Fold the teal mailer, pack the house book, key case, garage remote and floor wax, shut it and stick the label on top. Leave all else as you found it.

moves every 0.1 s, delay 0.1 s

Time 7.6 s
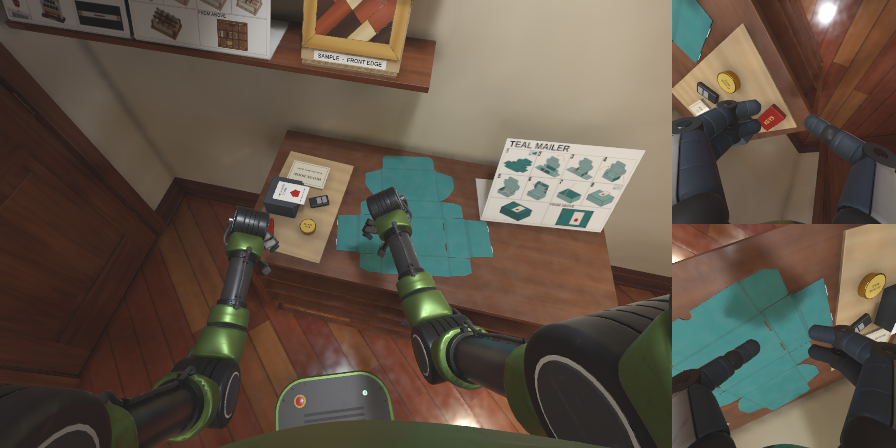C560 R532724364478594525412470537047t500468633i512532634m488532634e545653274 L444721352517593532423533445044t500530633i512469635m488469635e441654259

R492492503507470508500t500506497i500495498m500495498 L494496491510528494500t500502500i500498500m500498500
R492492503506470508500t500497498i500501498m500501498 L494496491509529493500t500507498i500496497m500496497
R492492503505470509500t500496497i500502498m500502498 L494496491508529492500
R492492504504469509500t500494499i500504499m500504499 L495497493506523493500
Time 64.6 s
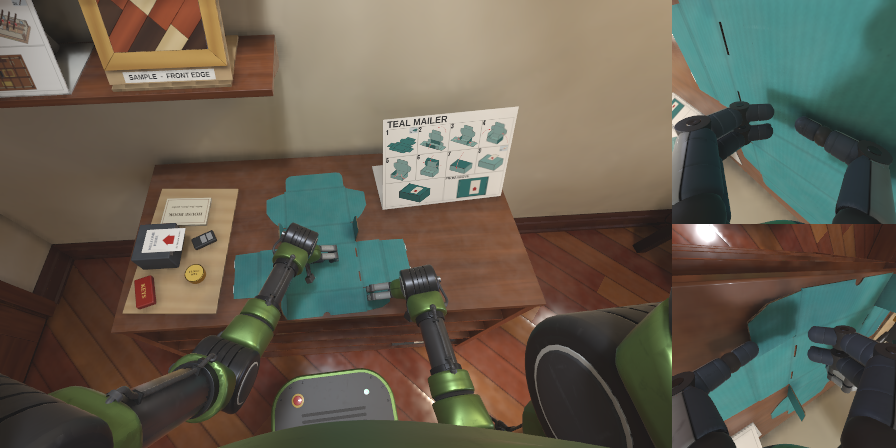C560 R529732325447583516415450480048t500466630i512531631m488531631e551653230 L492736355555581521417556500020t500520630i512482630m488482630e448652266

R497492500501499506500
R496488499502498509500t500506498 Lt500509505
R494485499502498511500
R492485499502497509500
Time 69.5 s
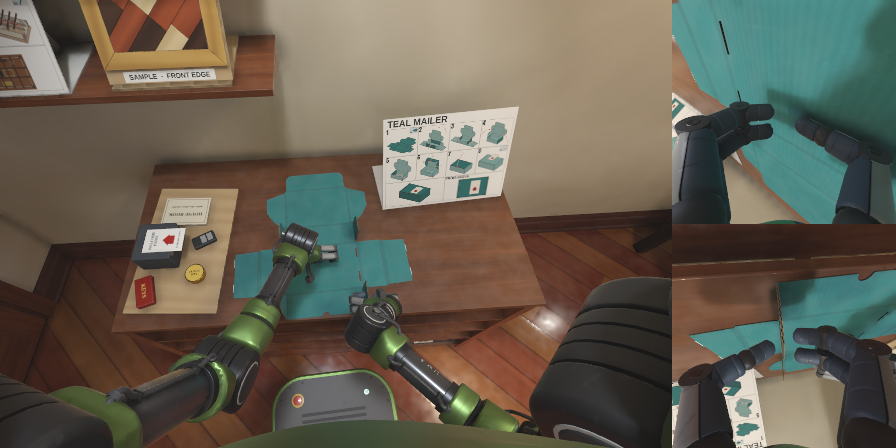C560 R520723320482584551402488485017t500483629i512516630m488517630e572650230 L492736355555581522417556500021t500520629i512482630m488482630e448652267

R496516510t500505500i500495500m500496500
R497510506t500505500i500495500m500496500
Rt500505500i500495500m500496500 Lt500509505
Rt500505500i500495500m500496500
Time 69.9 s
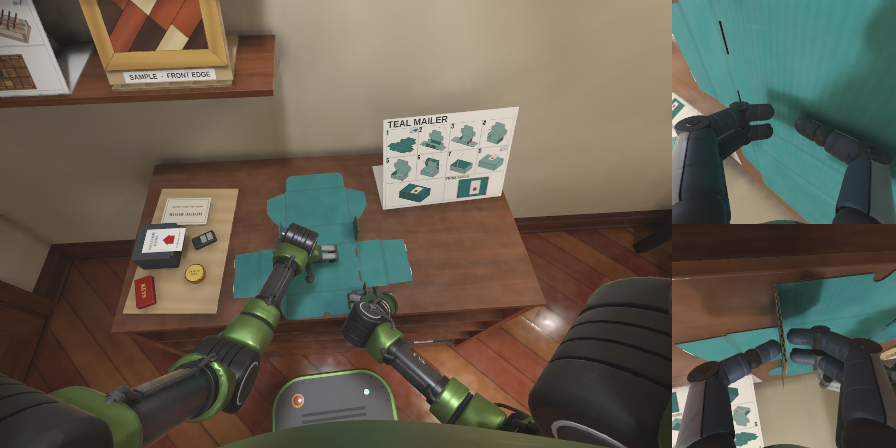C560 R518728323482584551402488485005t500489629i512511630m488512630e568652233 L492736355555581521417556500020t500519629i512482630m488482630e448652267

Rt500505500i500495500m500496500
Rt500499500i500501500m500496500
Rt500501499i500499499m500499500
Rt500504497i500497498m500498499
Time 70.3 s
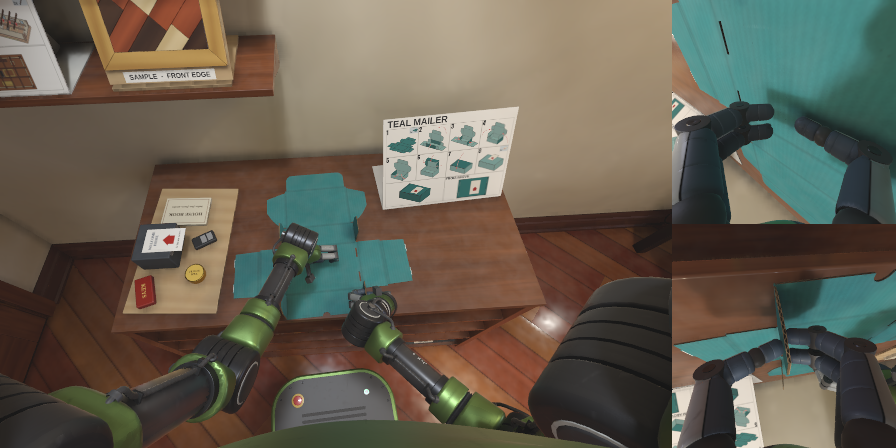C560 R518729323482584551402488485001t500491630i512509631m488509631e567652233 L492736355555581522417556500020t500519629i512482630m488482630e448652267

Rt500507496i500495498m500497498
Rt500508495i500494497m500496497
R500499501t500507496
R500496507497500500500
R499492514493500499500
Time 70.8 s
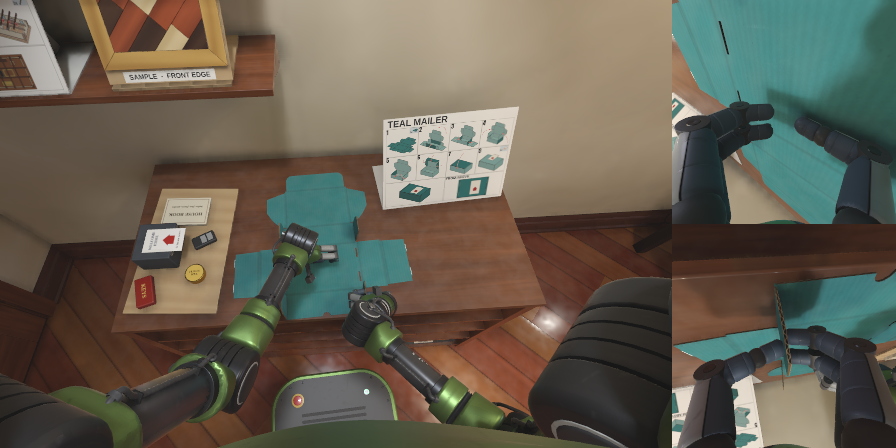C560 R518729323482584551402488485000t500493629i512508630m488509630e567652233 L492736355555581521417556500020t500519629i512482630m488482630e448652266

R498491520490500499500
R497491523488500499500
R497493525488500499500
R496495526489500499500
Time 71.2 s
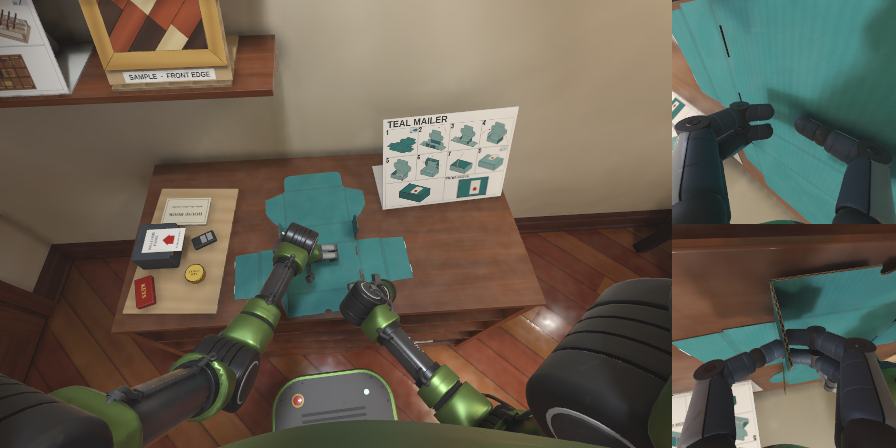C560 R518727329482590541402487486000t500493629i512508630m488510631e562654236 L492736355555581522417556501020t500519630i512482630m488482630e448652267

R496498526489500499500 Lt500508505
R496501526489500498500i500496499m500494496
R496505526488500498500
R496509525488500498500
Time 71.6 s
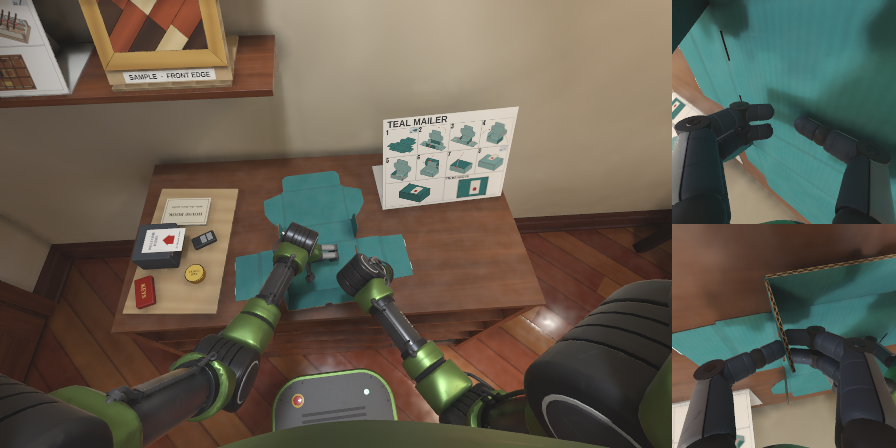C560 R518726336484594529402487488000t500494628i512508630m488510631e554655244 L492736355555581522417556501020t500519630i512482630m488482630e448652267

R496512523488500499500t500504498m500492495 Lt500509504
R497515521489500499500
R497518518489500499500
R498519516489500499500t500503500
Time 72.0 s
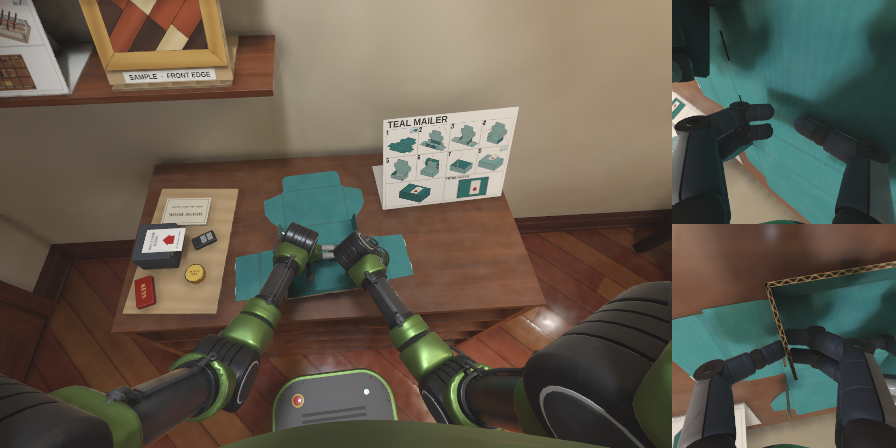C560 R517730343484597516402486489000t500495627i512508630m488511631e547656256 L492736355555581522417556501020t500519630i512482630m488482630e448652267

R498515510
R499509505
Lt500510503
hold
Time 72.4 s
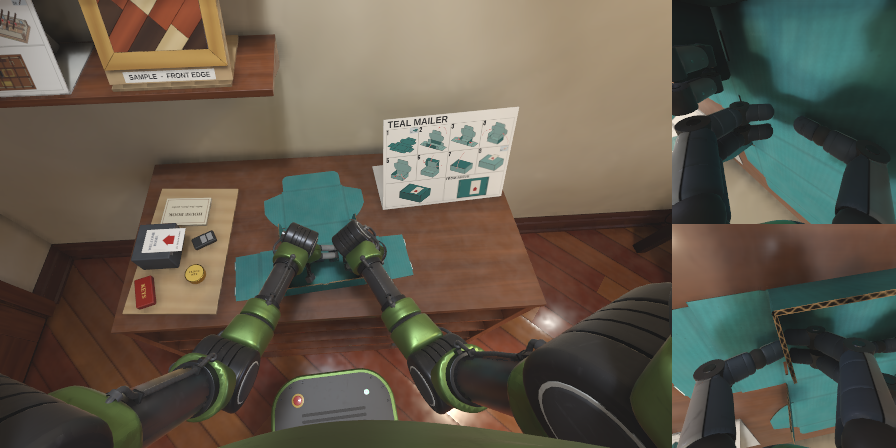C560 R517734346485599508402486490000t500494628i512507630m488511631e543655264 L492736355555581522417556501019t500518630i512482630m488482630e448652266

hold
R500498499t500502500i500498499m500496497
R499495499t500500499i500499500m500500501
R499492499t500499500i500501500m500502500
R499490500t500497500i500503500m500503500
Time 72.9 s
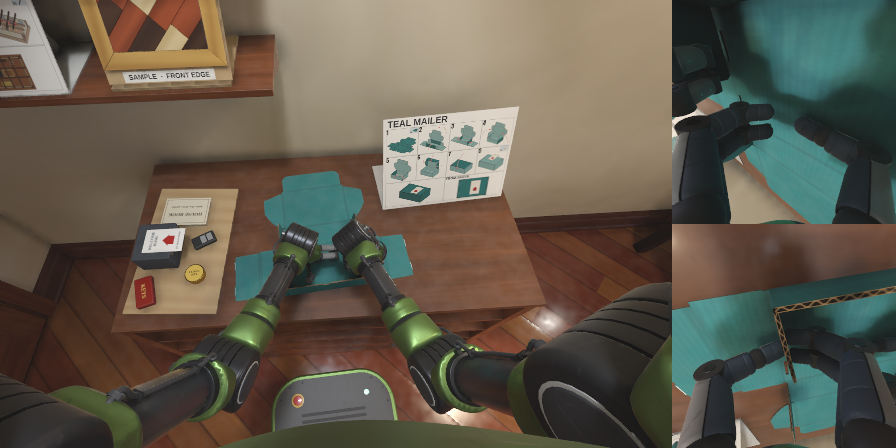C560 R517733346485599508401486490000t500493628i512508631m488511631e543655264 L492736355555581522417556501020t500519629i512482630m488482630e448652266

R499485500t500496500i500504499m500504499
R500480500t500490501i500509500m500507500
R500470499t500488501i500511500m500508500
R500464501t500490501 Lt500510505
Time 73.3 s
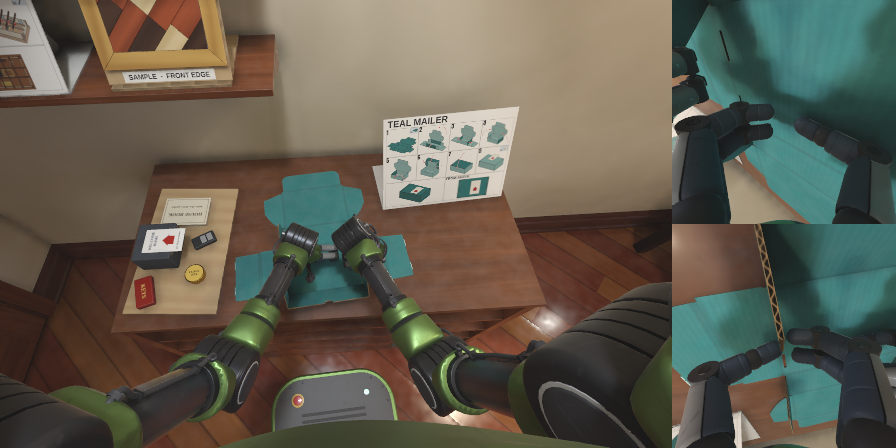C560 R516729346485599508401486490009t500488628i512513630m488515631e544655263 L492736355555581522417556501020t500519629i512482630m488482630e448652266

R499463512498500499500
R498468526497500499500
R498475540496500499500
R498483548495500499500
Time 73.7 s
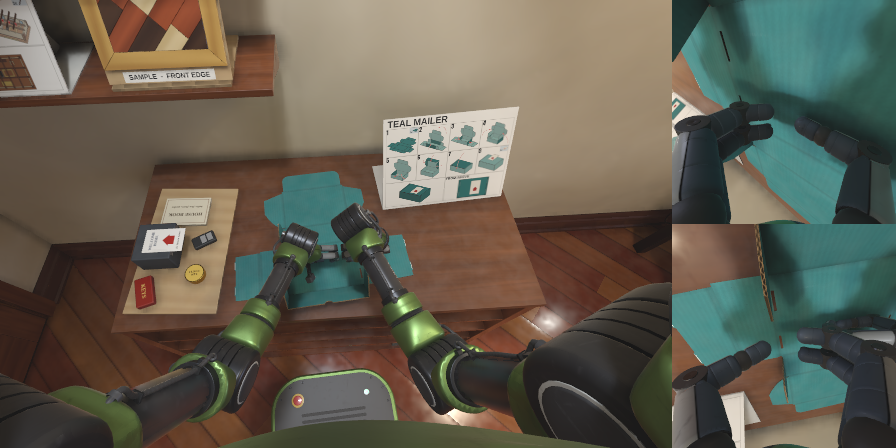C560 R516717350485599507401486491026t500478629i512521630m488521631e543654266 L492736355555581522417556501020t500519630i512482630m488482630e448652266

R498492553495500500500
R497499555495500500500
R497506554
R496509550498500499500
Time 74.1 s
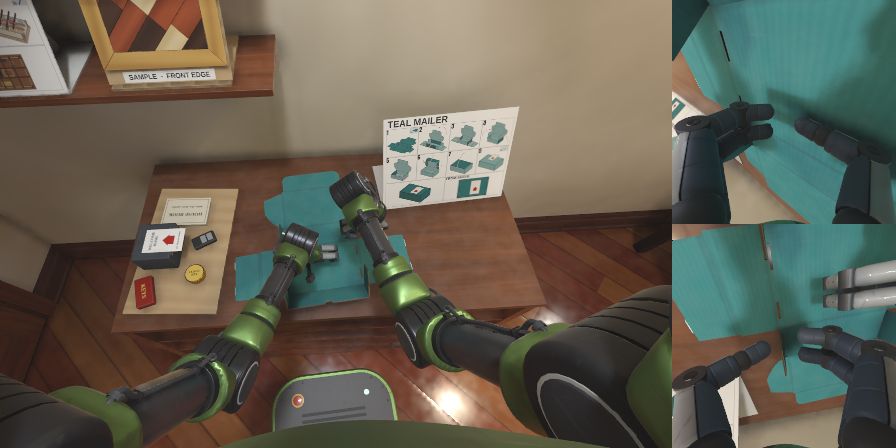C560 R516714366486599501401486491026t500478629i512521630m488521631e537649283 L492736355555581522417556501020t500519629i512482630m488482630e448652266

R497508535
hold
hold
R500499500
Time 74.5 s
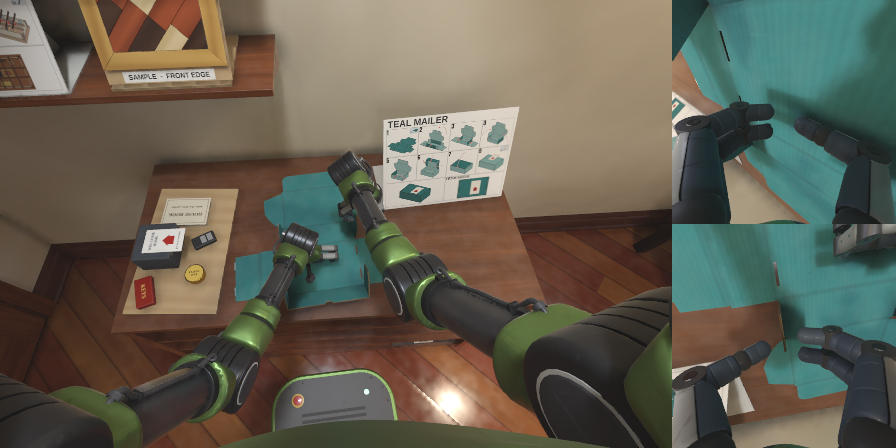C560 R515717379486599499401486492026t500478629i512521630m488521631e533641298 L492736354555581522417556500020t500519629i512482630m488482630e448652265

hold
hold
R497507504500498500500t500505500i500495500m500494499
R495514508500495500500
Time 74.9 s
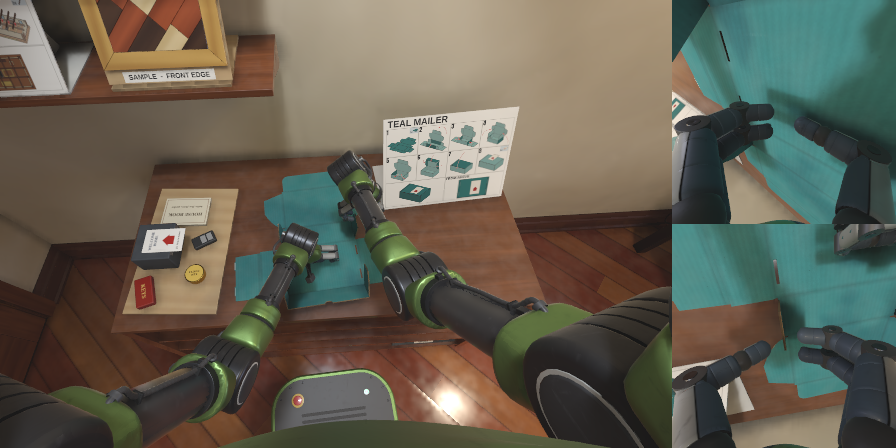C560 R515716380486599499401486492026t500478629i512521630m488521631e533641298 L492736355555581522417556501020t500519629i512482630m488482630e448652266

R493522509t500505500i500495500
R494525505t500505500i500495500m500495500
R496523501t500505500i500495500m500495500 Lt500511505
R497519499t500505500i500495500m500495500
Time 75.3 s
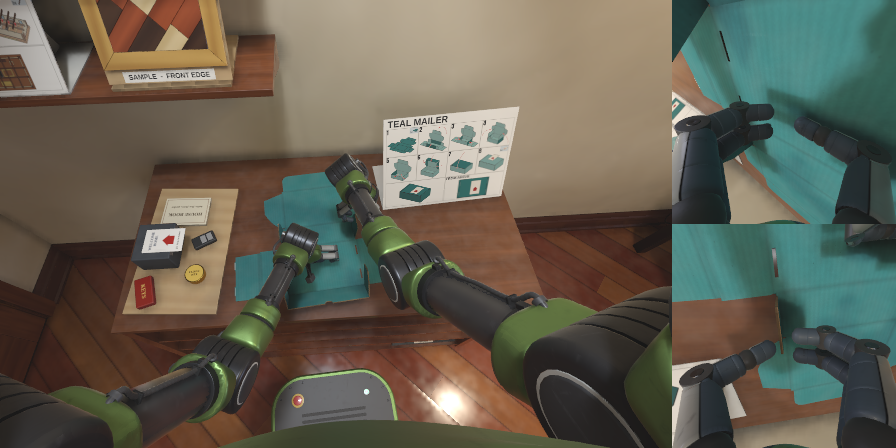C560 R514723382487599498402486488014t500484629i512516630m488515630e531638303 L492736354555581522417556501020t500519629i512482630m488482630e448652266

Rt500505500i500495500m500495500
R499505499t500505500i500495500m500495500
Rt500505500i500495500m500495500
Rt500502500i500495500m500495500
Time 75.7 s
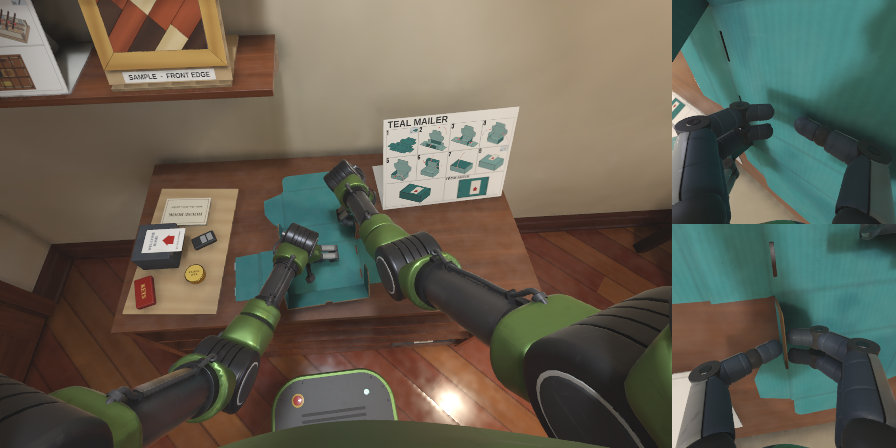C560 R513728382486599498402486487002t500490629i512510631m488509631e530636306 L492736354555581522417556501020t500519629i512482630m488482630e448652266

Rt500501499i500499499m500499499
Rt500503497i500498498m500498498
Rt500506495i500497497m500496497
Rt500507495i500496497
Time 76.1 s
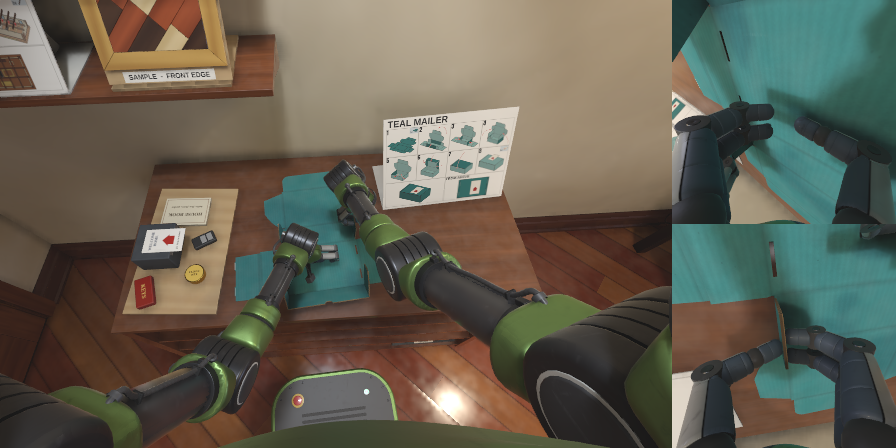C560 R513728382486599499402486487000t500491629i512508631m488508631e530636306 L492736355555581522417556501020t500519629i512482630m488482630e448652266

Rt500506497i500496498
hold
R501496493501500500500
R502493486502500501500
R503491480503500501500
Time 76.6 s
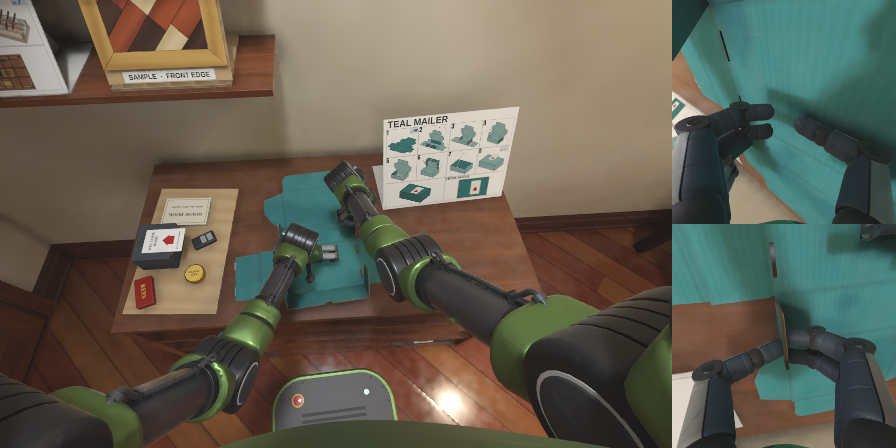C560 R513727381486599499402486487000t500492629i512508630m488508630e530636305 L492736354555581522417556501020t500519629i512482630m488482630e448652265

R504492477503500501500
R504494476503500500500 Lt500512505
R504496476503500500500
R503499477i500494497m500495498
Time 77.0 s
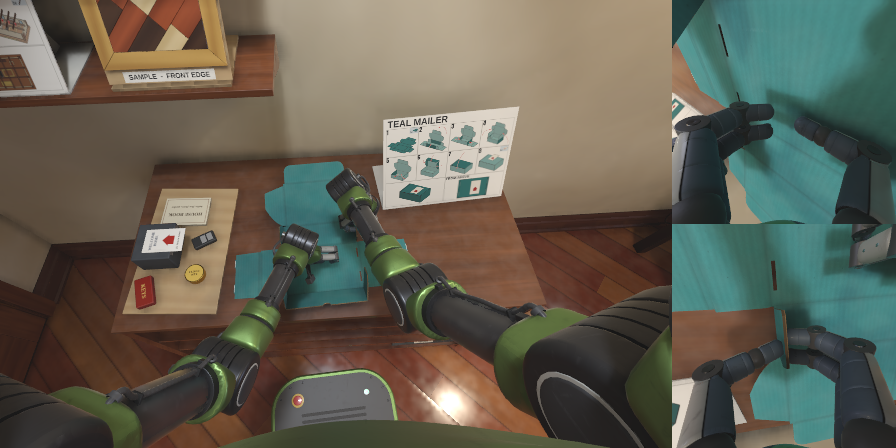C560 R514725375486599503402486487000t500492629i512508631m488507630e533644294 L492736354555581521417556500020t500519629i512482630m488482630e448652266

R503502476502500501500
R503505476502500501500
R503508476503500501500
R503511477503500500500
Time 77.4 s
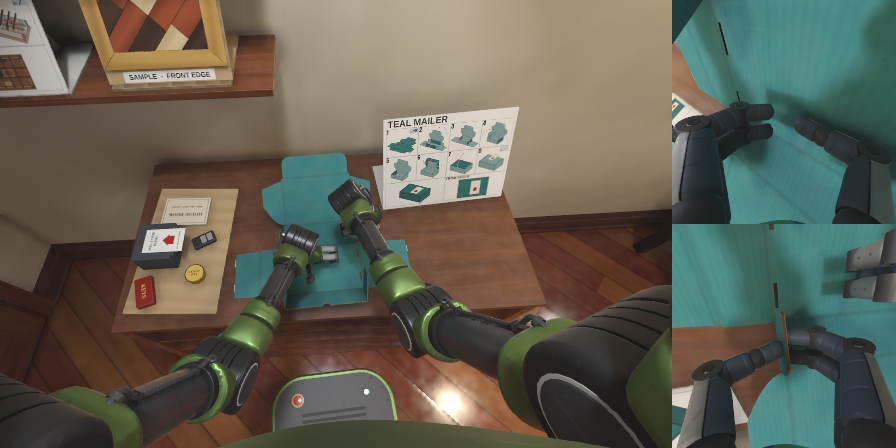C560 R515725368485599506402486487000t500493628i512508631m488507630e536649285 L492736354555581521417556500020t500519629i512482630m488482630e448652266

R503514477503500500500i500493495m500496498
R503517479
R503519481502500500500
R503521483502500501500 Lt500512506
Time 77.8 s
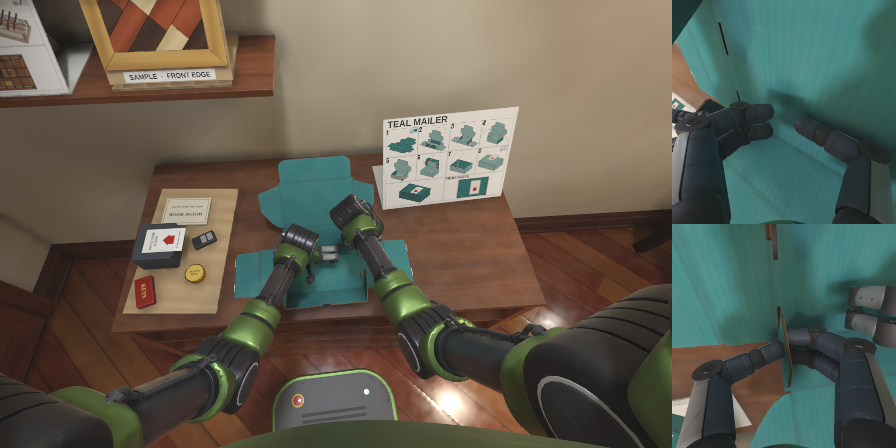C560 R516729361485598510402486486000t500493627i512509631m488507630e539652276 L492736354555581521417556500020t500519629i512482630m488482630e448652266

R503521485503499501500t500503500
R501517490 Lt500513506
hold
R500506498500500500500
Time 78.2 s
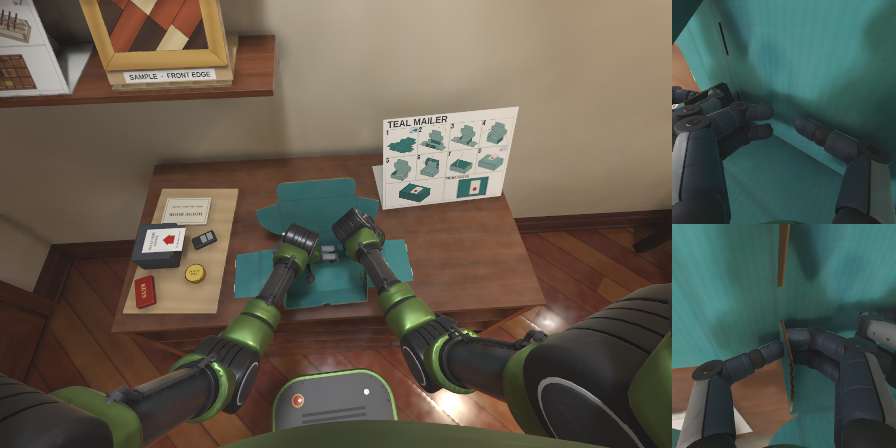C560 R516733358484598512402486485000t500493628i512508631m488507630e540653273 L492736355555581521417556500020t500519629i512482630m488482630e448652267

hold
hold
hold
R500508500t500508497i500490493m500493497 L498491498499499499500
R500513500t500512492i500486490m500489494 L497476496499497498500
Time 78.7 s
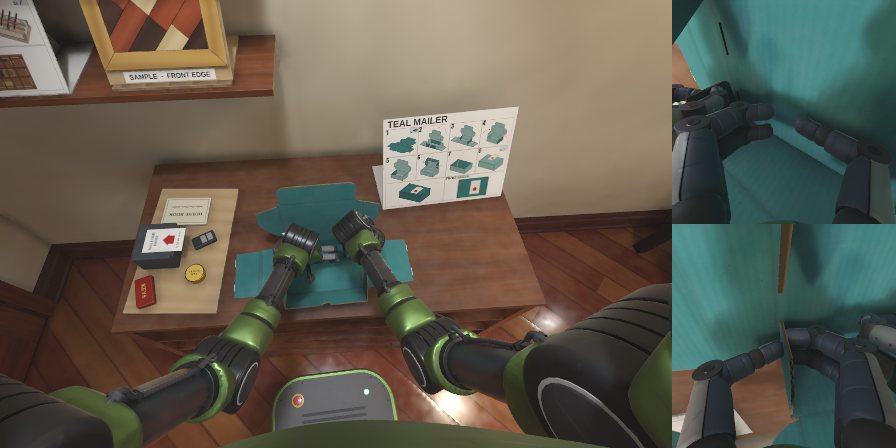C560 R516734358484598513402486485000t500493628i512508631m488507630e541653272 L492736354555581521417556500020t500519629i512482630m488482630e448652267

R500513500 L492462492499490496500
Rt500511494i500485490m500488494 L487453487498482494500t500500499
L481449479498472491500t500491496
Rt500510496i500485490 L476448474497464489500t500489495
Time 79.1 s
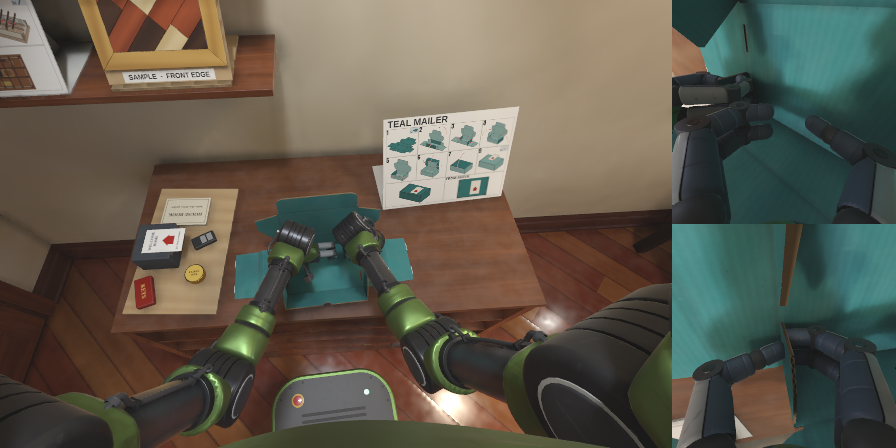C560 R516736357484598513402486485000t500495626i512508630m488508629e541653272 L490727352555580525419558491031t500530635i512482630m488482630e446654260

L473452472498456490500
L473458473498452493500
L476469477497448500500
L480480482494446505500
